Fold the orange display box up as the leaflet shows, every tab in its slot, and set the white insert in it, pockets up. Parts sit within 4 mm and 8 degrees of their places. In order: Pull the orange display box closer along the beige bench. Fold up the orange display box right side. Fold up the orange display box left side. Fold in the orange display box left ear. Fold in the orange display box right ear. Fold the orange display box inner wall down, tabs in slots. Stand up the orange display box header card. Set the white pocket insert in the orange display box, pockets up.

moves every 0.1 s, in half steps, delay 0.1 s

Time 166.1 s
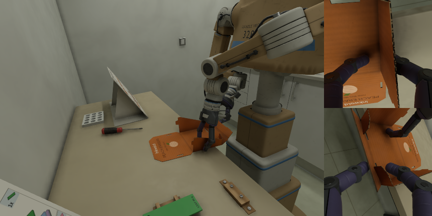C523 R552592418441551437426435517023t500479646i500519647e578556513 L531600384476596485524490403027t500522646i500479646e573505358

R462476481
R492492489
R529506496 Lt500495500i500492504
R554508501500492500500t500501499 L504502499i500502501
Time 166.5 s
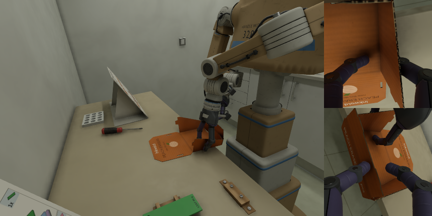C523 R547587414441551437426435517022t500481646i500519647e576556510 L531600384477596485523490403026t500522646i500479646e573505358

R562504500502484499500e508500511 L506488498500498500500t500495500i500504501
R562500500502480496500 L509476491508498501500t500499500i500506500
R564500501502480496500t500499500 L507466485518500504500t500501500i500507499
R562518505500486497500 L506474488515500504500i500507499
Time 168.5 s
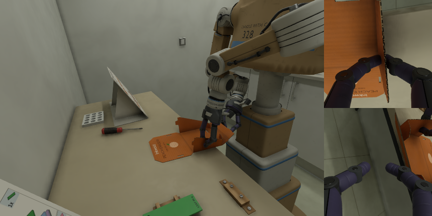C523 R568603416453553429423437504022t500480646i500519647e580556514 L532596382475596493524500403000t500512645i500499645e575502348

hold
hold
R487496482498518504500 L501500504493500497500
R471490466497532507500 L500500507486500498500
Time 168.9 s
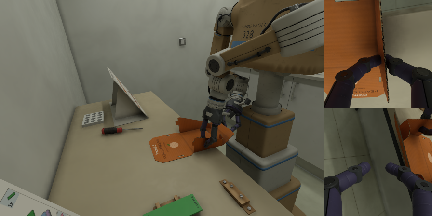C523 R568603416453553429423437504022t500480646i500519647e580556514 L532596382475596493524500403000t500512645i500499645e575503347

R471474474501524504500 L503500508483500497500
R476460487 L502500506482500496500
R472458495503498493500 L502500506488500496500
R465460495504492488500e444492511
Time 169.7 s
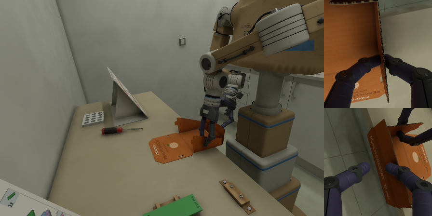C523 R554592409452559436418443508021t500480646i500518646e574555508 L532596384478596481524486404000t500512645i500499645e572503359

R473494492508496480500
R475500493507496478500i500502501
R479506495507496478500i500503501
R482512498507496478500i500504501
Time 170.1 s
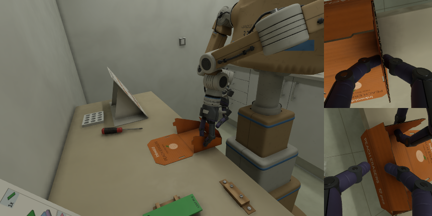C523 R547591407463569438411454503020t500480646i500517646e565552510 L531596384478596480524486404000t500512645i500499645e572503359

R491512501504496485500
R500508503503498493500i500505502
hold
Ri500505502
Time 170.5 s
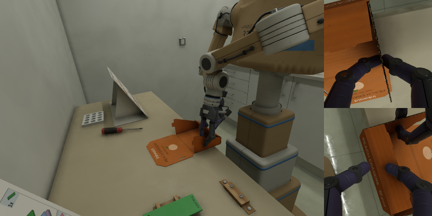C523 R545592407471574439407463499021t500480646i500518646e567553510 L531596384478596480524486404000t500512645i500499645e572503359

hold
hold
hold
R488504504501488494500e495500493
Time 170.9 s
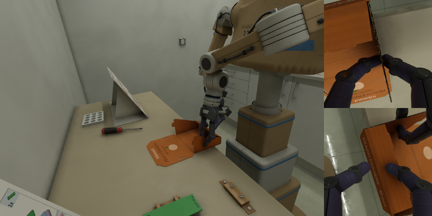C523 R545592407471574439407463499022t500480646i500519646e567553510 L531596384478596480524486404000t500512645i500499645e572503359

R475506510505474489500e482496486
R476510512507472485500
R489514508506482484500i500504501
R497516502506486481500t500502500i500497500
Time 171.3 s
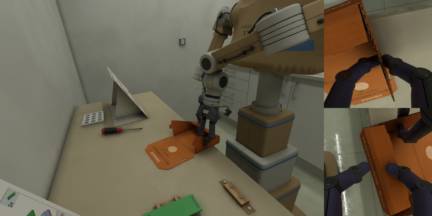C523 R541593409484576437406468485022t500480646i500519647e564552508 L531596384478596480524486404000t500512645i500499645e572503359

R498516501509486479500t500505498i500491497
R500512503509488481500t500508497i500485495
Rt500499501i500500501
Rt500496502
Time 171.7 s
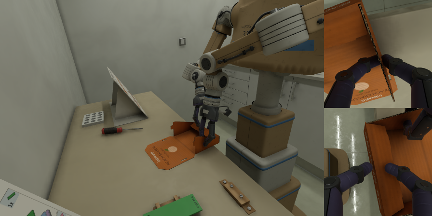C523 R539595409499580440405480476016t500485644i500517645e558549502 L531596384478596481524486404000t500512645i500499645e572503359

hold
Rt500497501i500502501
R506500505499500506500
R508484511492500520500t500499500
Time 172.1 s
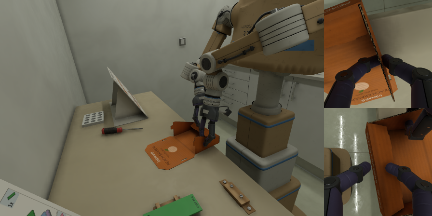C523 R540595409500580440405481474021t500481646i500519646e557549502 L531596384478596480524486404000t500512645i500499645e572503359

R508478511491500521500
R507484507
R500498497
R493510493
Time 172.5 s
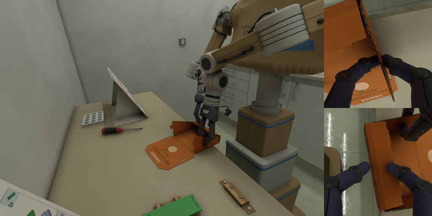C523 R540592411491577436408469475023t500480646i500520647e561551508 L531596384478596480524486404000t500512645i500499645e572503359

R490514493500496497500
R492512496504492492500t500501500i500499500
R496510498507490485500
R497512500511486480500
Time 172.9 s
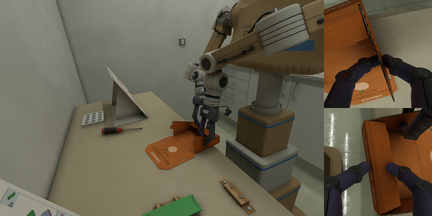C523 R538594410495578437408472472022t500480646i500519647e559550506 L531596384478596480524486404000t500512645i500499645e572503359

R498508501508488484500
hold
hold
Lt500481490i500525484
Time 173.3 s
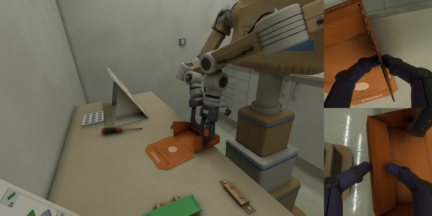C523 R537596410507580441408483465021t500481646i500519647e553547501 L531596384478596481524486404000t500512645i500499645e572503359

hold
R500504500506492491500i500498500
R497508500513482476500t500501500i500499500e444456452
R497510500517476468500t500503499i500495498e424432434
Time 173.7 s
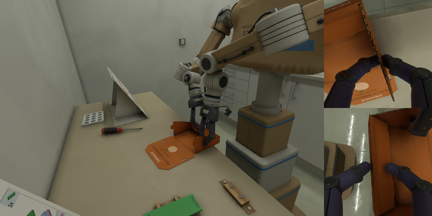C523 R537597410513582444409488461021t500481646i500519647e551546499 L532596384478596480524486404000t500512644i500499645e572503359

R497510500520474466500t500506498i500491497e423412415
R497506502514480475500e442420428
R498500504506492488500e462446468
R499498506t500505499i500493498e475466496
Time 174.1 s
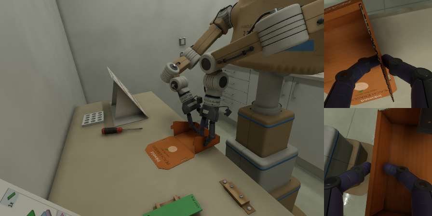C523 R537599410538582457416511447015t500484645i500515645e537530485 L531596384478596481524486404000t500512644i500499645e572503359

Rt500506498i500492497e478472503
Rt500507498i500490497e476470505
R503498500t500508497i500489496e480470502
Rt500509497i500489496e481468501
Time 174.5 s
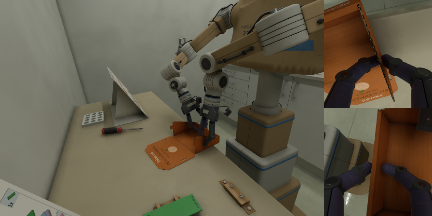C523 R537599411539582457416512447011t500486645i500513645e532524486 L531596384478596481524486404000t500512644i500499645e572503359

Rt500510496i500488495e482468498
R506500501504496495500i500487495e488468476
R507506500510488483500t500511495i500485494
R506508498512484479500t500512495i500484493e529474386
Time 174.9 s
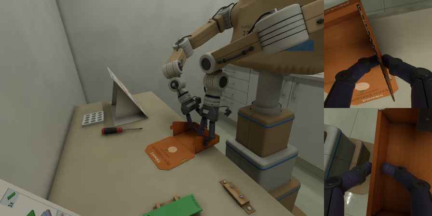C523 R536599410544581461419517444011t500485645i500513645e529515480 L531596384478596480524486404000t500512644i500499645e572503359

R507506500508490487500i500482493e527486417
R511504502504496495500t500515494i500482493
Rt500517493i500481492
hold
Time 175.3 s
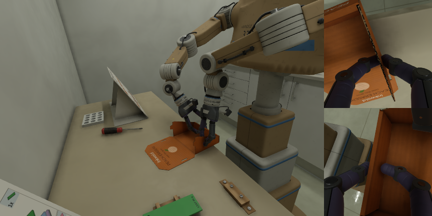C523 R536599410550579465423523441011t500484646i500512644e532513471 L532596384478596481524486404000t500512644i500499645e572503359

Rt500518492i500479491
R516506506503500500500t500519491i500478490
R519508506497506510500t500520491i500477489
R519508509491514519500t500520490i500476488
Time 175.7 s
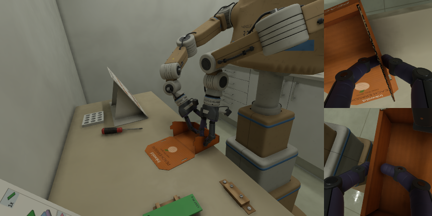C523 R537600410547580463421520442008t500486645i500510643e530514476 L532596384478596481524486404000t500512644i500499645e572503359

R516506508487518524500
R511504505489518523500t500517492i500475487
R506502501492512513500
hold
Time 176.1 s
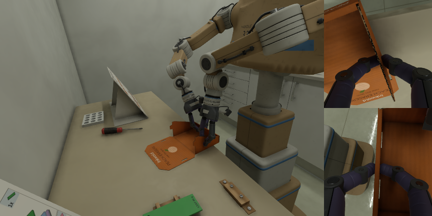C523 R538600411531583453413504450000t500491643i500508643e529520491 L532596384478596481524486404000t500512644i500499645e572503359

Ri500476487
hold
R504502499500502500500 L502500499
R506502498500508500500 L499500498500496500500
R509500496500512500500i500475486 L495500496500492500500
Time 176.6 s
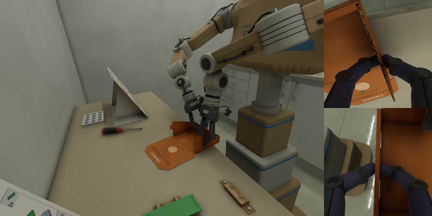C523 R538600411530582452413503451000t500491643i500508643e529521494 L531596384478596481524486404000t500512644i500499645e572503359

R511500495500514500500 L492500496500490500500
R510502493500514500500 L492500496500490500500
R510502493500514500500 L492500496500490500500
R511502495500512500500 L493500497501492502500
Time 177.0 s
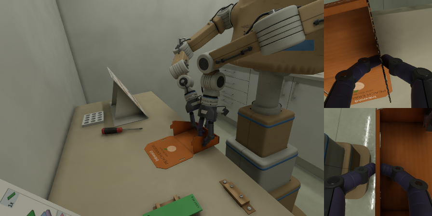C523 R538600410525582449408503460000t500491643i500508644e530523496 L530596383480596479531486406000t500512644i500499645e572503361

R509502496t500513494i500474484 L496500498
L497500500500498503500
L499500498
hold
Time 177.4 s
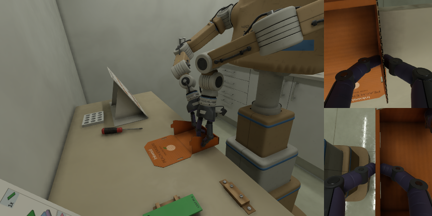C523 R539600409522582448406503465000t500491643i500508644e530524497 L529596383480596478534486407000t500512644i500499645e572503362

R506500498501500502500t500509496i500481490 L500498497500500500500
R504500502501498504500t500503499i500494498
R502500503499494506500t500499500i500501500
R502500503498496504500t500499500i500501500
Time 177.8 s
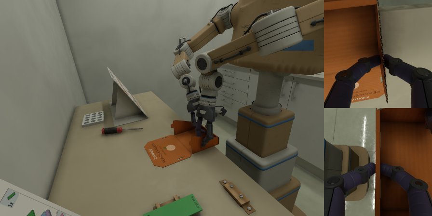C523 R539600409522583448407502464001t500490643i500508644e530524497 L529596383480596478534486407000t500512644i500499645e572503363

R501496502
R501474502
R502454503
R501446502 L502500499
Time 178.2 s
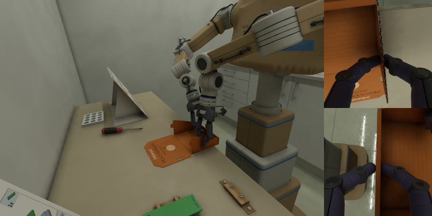C523 R539598410521583448407500463005t500489643i500511644e530523498 L529596383480596478534486407000t500512644i500499645e572503363

R503454498494506502500e491484519
R504474492470534502500t500497501i500503501e522530573
R504490488443560503500t500496502i500505502e568582613
R505498489435572505500t500495502i500505502e608604607
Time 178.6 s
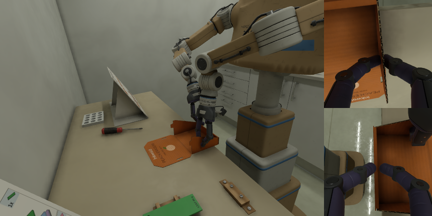C523 R538589409514577438404496473005t500489643i500510644e530523506 L529596383480596478534486407000t500512644i500499645e572503363

R503504490435576505500i500504502e635610566
R499514491433578506500t500498501e657612514
R498526494437576508500e662602466
R501528502461550508500i500501500 L504502499500496500500
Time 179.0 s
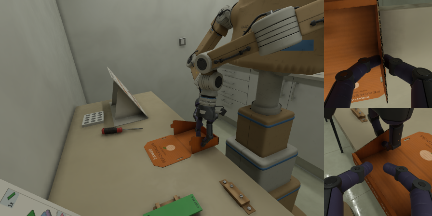C523 R538589405472540413404496529015t500484645i500515647e556545520 L529596383480595478535486407000t500512644i500499645e572503363

R503524505486520505500t500499500 L506504501500494500500
R501522502 L507504503500496500500
R503518500
R504514499
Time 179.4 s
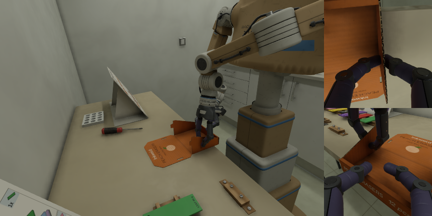C523 R537595406453524415413501549017t500483646i500516647e570553515 L529596383480595477537486408000t500512644i500499645e572504363

R504518502501502502500
R504518502t500499501
hold
Rt500498501
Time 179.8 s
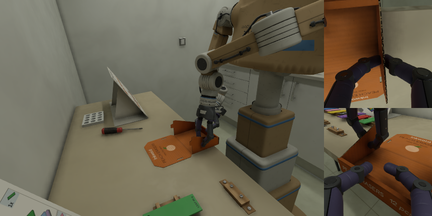C523 R537595405451522415413501550016t500484645i500516647e572554514 L529596383480595477537486408000t500512644i500499645e572504363

hold
Rt500497501
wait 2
R507500503t500497502
R507484503
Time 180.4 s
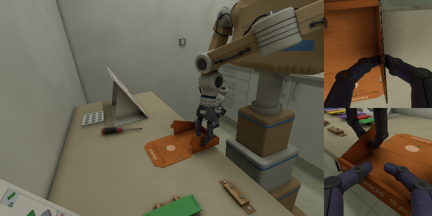C523 R536595405451522415414502550016t500484646i500516647e572554514 L529596383480595477537486408000t500512644i500499645e572504363

R503472500
R499464506503496505500t500494500i500505500
R484466536509484520500t500490499i500511500
R465472569517472534500e430446577
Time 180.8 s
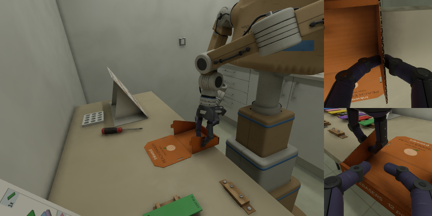C523 R537591406452524416413499549021t500480647i500517647e570553517 L529596383480595477537486408000t500512644i500499645e572504363

R457476584522466541500
R453476585522462545500
R447478574522462545500
R435480563524462544500i500501500
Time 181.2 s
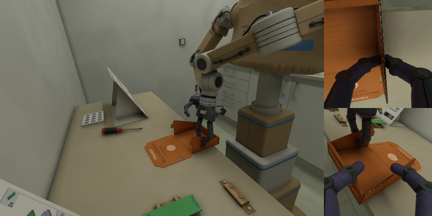C523 R528586422465525410409468526039t500471646i500527647e556540534 L529596383480595477537486408000t500512644i500500645e572504363

R422484546524462544500
R413490530524462544500
R412496514523462543500
R414500500523464543500 L504502499
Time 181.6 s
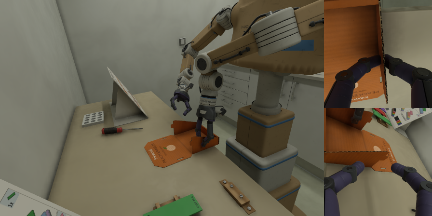C523 R509583433483533407426434490040t500471646i500528647e541524537 L529596383480595477537486408000t500512644i500499645e572504363

R417506483524464544500e437468429 L503496500
R424514468524464544500e440472408 L502488499501498502500
R431520451524464544500 L507484500495498511500
R444526439525466541500 L513484501492498520500
